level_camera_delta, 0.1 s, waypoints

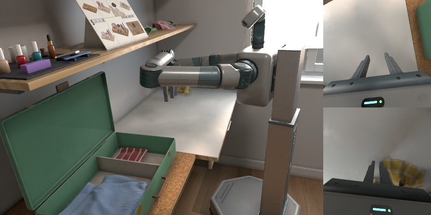R 68 704 2023, 0 100 0, -44 0 90, 17. L 13 526 1437, 0 100 0, -56 0 -83, 56. Base. Camera 738, -2 38 93, 100 7 0

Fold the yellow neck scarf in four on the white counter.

R497499510500499500512 L500500499 B500500500
